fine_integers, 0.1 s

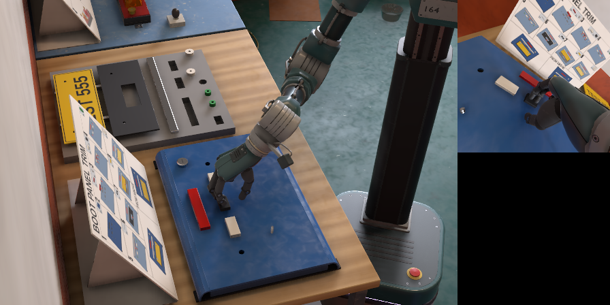R 507 -388 59, 3 -2 -100, 51 -86 3, 30, tips 15 24 125, 23 69 125, 6 68 124, -10 40 66, -21 39 59. Base. Camera 1623 -111 1271, -71 -18 -68, -26 97 1
50652,-38773,5940,30055,8163,436,2998,1464,2354,12453,2344,6887,12466,629,6816,12401,-1001,4000,6590,-2143,3911,5930,0,0,0

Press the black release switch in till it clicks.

50263,-38562,4842,30313,8242,97,3264,1475,2296,12460,2378,7071,12570,629,7216,12601,-1007,3998,6602,-2116,3912,5873,-6,13,0
